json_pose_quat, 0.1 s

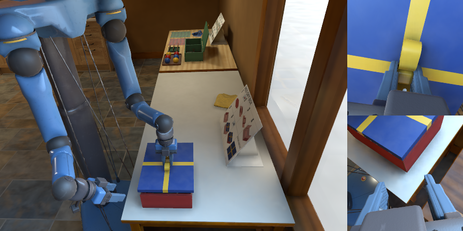R 456 -228 199, 15 69 -71, 98 -20 0, 60. L 486 52 146, 0 -1 -100, -83 -56 0, 23. Base. Camera 1047 -567 974, -52 64 -56, 80 60 -6
{"right": {"position": [0.456, -0.228, 0.199], "rotation": [0.240, -0.717, -0.583, -0.298], "gripper": 0.060}, "left": {"position": [0.486, 0.052, 0.146], "rotation": [0.004, 0.882, -0.472, 0.003], "gripper": 0.023}, "base": [0.000, 0.000, 0.000]}

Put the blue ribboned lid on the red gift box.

{"left": {"position": [0.486, 0.051, 0.143], "gripper": 0.019}}
